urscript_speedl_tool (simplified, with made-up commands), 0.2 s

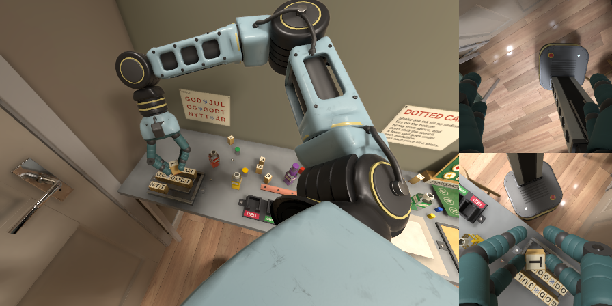R -142 364 265, 17 89 -42, -92 0 -39, 16, tips 19 -16 131, 19 16 131, -19 18 132, -19 -18 132. L -344 296 -101, 0 100 0, 70 0 71, 112, tips 19 66 131, 19 -66 131, -19 -66 131, -19 66 131. Base. Head -46 50. Camera 593, 0 77 64, 100 0 0

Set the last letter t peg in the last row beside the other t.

right: speedl(in_tool([-0.046, 0.079, 0.008, -0.95, 0.02, 1.79]), a=5)
right: rq_move(218)
right: set_thumb([0.000, 0.000, 0.000])
right: set_index([0.000, 0.000, 0.000])
right: set_middle([0.000, 0.000, 0.000])
right: set_ring([0.000, 0.005, 0.000])
left: speedl(in_tool([0.000, 0.000, 0.000, 0.00, 0.00, 0.00]), a=5)
left: rq_move(0)
left: set_thumb([0.000, 0.000, 0.000])
left: set_index([0.000, 0.000, 0.000])
left: set_middle([0.000, 0.000, 0.000])
left: set_ring([0.000, 0.000, 0.000])
set_base([0.000, 0.000, 0.00])
set_head([0.00, 0.00])
